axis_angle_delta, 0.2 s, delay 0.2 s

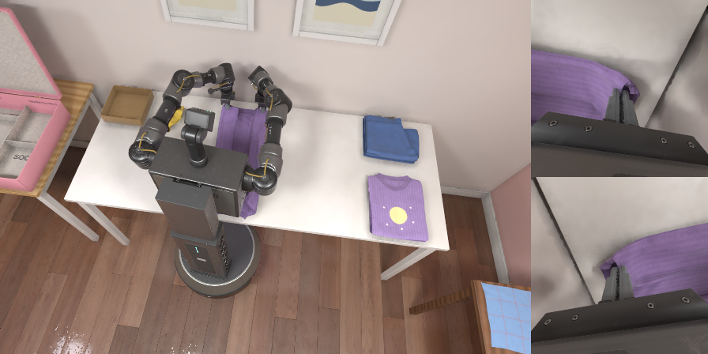R 659 -126 859, -1 0 -100, -99 -11 1, 2. L 632 73 858, 0 0 -100, 99 11 0, 4. Base. Camera -574 -362 2344, 48 7 -88, 22 -97 4

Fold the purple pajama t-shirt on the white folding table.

right position: -0.5 -0.1 0.9; rotation: -0.08 0.98 0.17 0.1; gripper: 0.4
left position: -0.4 0.0 0.9; rotation: -0.19 0.98 0.05 0.1; gripper: 0.0
base: 0.0 0.0 0.0
